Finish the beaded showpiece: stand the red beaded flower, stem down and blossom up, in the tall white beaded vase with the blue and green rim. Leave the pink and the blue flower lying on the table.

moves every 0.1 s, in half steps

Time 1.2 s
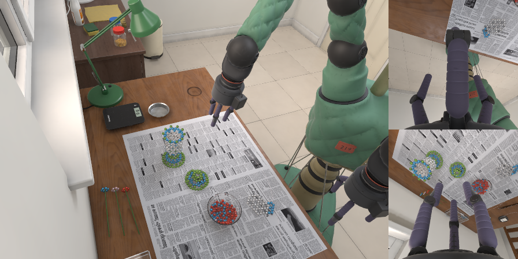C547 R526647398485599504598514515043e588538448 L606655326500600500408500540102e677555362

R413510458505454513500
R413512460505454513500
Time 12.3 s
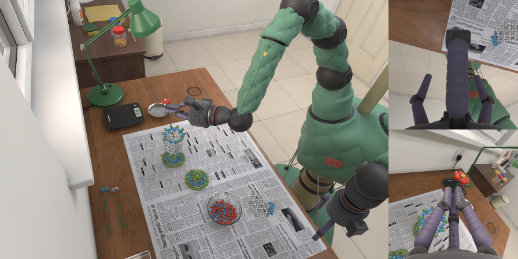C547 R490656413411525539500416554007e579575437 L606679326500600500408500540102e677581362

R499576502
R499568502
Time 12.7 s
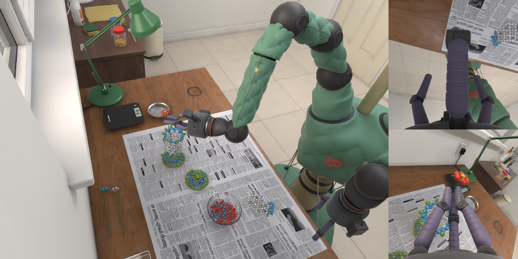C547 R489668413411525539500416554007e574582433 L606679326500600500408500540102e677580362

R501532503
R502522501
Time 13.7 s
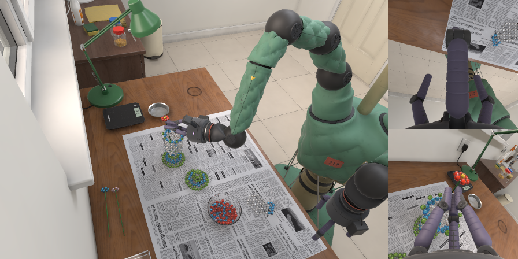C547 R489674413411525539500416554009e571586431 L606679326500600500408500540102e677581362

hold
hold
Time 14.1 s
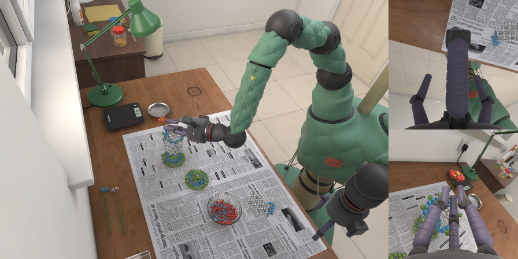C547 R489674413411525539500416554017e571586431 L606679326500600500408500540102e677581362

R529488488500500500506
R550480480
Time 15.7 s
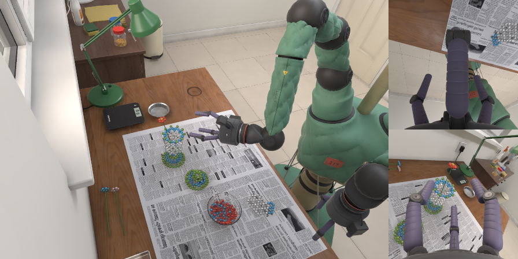C547 R514662403411525538500416554072e583576428 L606679326500600500408500540102e677581362

hold
hold
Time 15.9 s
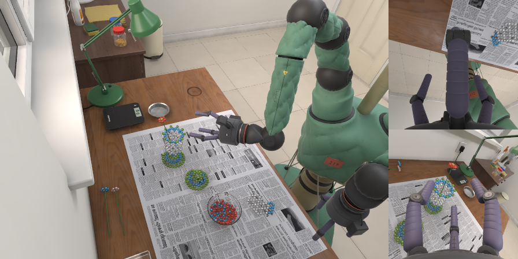C547 R514662403411525538500416554072e583576428 L606679326500600500408500540102e677581362

done
